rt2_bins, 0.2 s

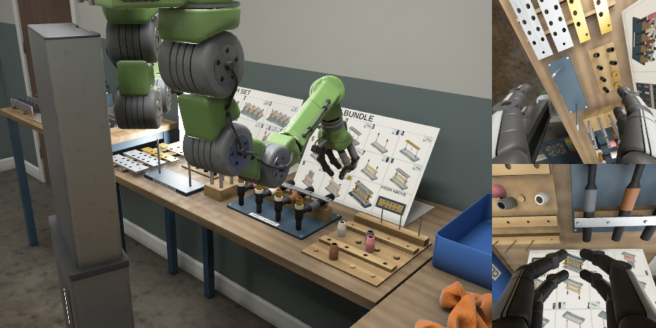R 595 37 1010, 32 10 -94, -29 96 0, 18, tips 18 -17 147, 18 17 147, -18 17 146, -18 -17 146. L 301 589 1068, 0 0 -100, 100 -9 0, 126, tips 18 74 147, 18 -74 147, -18 -74 147, -18 74 147. Base. Camera -263 -995 1529, 44 82 -35, 88 -48 0

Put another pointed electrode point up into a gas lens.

0 159 104 117 128 128 128 223 128 128 128 128 128 128 128 128 128 128 129 128 128 128 128 128 128 128 0 128 128 128 128 128 128 128 128 128 128 128 128 128 128 128
